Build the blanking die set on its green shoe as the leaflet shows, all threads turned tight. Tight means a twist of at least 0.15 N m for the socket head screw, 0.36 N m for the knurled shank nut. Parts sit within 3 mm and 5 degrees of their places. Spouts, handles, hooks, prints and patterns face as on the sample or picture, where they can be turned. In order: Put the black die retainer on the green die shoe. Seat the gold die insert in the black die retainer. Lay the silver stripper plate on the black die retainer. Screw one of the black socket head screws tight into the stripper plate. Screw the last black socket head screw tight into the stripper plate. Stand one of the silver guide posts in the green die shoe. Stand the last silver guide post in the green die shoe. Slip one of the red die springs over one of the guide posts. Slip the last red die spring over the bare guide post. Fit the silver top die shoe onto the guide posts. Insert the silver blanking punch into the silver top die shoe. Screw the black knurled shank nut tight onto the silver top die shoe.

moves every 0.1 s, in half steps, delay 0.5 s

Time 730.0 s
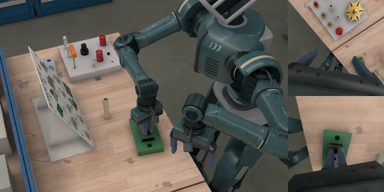C542 R493824552499600500415499447012e475778624 L530781483500600500412500548110e598750462

hold
R500500498
R502498498500498498500
R502496498500470496500
R502498498500428498500
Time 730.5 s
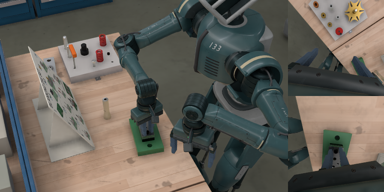C542 R493824552499600500416499447020e475778624 L530781483500600500412500548110e598750462

R500500500498400500500
R500500500498390500500
R498500500498388502500
R500500500498390502500
R502500500498390500500
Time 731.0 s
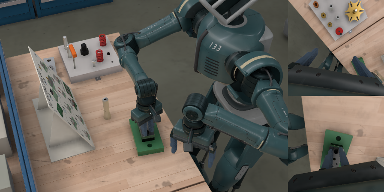C542 R493823552501600500431500427020e475777624 L530781483500600500412500548110e598750462

R500500500498388500500
R500502500498388502500
R500500500498390502500
R500500500500390500500
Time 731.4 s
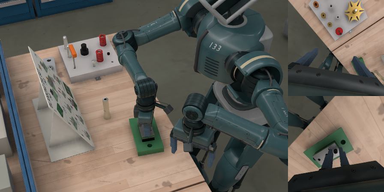C542 R493824552501600500506500400020e474773624 L530781483500600500412500548110e598750462

R500500500500390500500
R500500500498390500500
R500500500498390500500
R500500500498390500500
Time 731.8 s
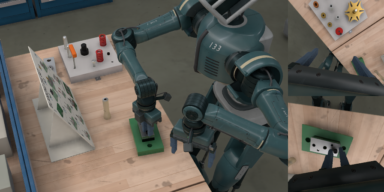C542 R493824552500600500571500429020e473770624 L530781483500600500412500548110e598750462

R500500500498388500500
R500500502498388500500
R500500500498390500500
R500500500498390500500
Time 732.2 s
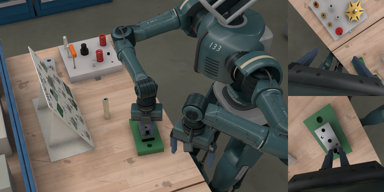C542 R493824552501600500600499503020e473767623 L530781483500600500412500548110e598750462

R500500500498390500500
R500500500498390502500
R500500500498388502500
R500500500500388500500
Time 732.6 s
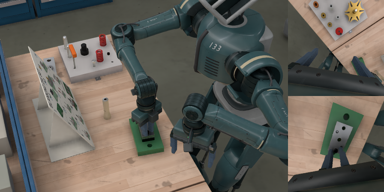C542 R493824552501600500566500575020e472765624 L530781483500600500412500548110e598750462

R500500500500390500500
R500500500498390500500
R500500500498390500500
R500500500498390500500
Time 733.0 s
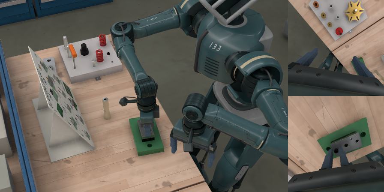C542 R493824552500600500480501598020e472762623 L530781483500600500412500548110e598750462

R500500500498390500500
R500500500500416500500
R498500500500462502500
R500500500
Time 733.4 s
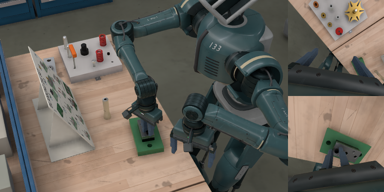C542 R493824552501600500420501560020e472761623 L530781483500600500412500548110e598750462

R500500500500500500480
hold
hold
hold
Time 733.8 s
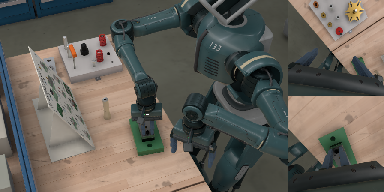C542 R493824552501600500400501497020e472760623 L530781483500600500412500548110e598750462

hold
R502500500500528500500
R502500500500572500500
R502500500500600498500
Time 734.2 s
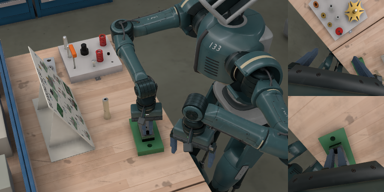C542 R493824552500600500400500497011e472760623 L530781483500600500412500548110e598750462

R502500500502610498500
R502500500502612498500
R504500500502610498500
R504500500502610498500
R504500500502610498500
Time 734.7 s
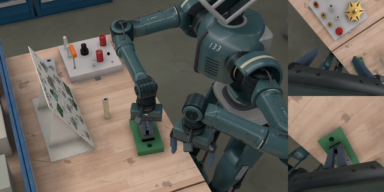C542 R493824552500600500402500521011e472760623 L530781483500600500412500548110e598750462

R504500500502610498500
R504500500502610498500
R504500498502612496500
R504500498502612496500
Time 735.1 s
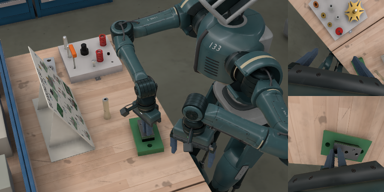C542 R493824552500600500448500585011e472762623 L530781483500600500412500548110e598750462

R504500498502610496500
R504500498502610496500
R504500498502610496500
R504500496502610496500
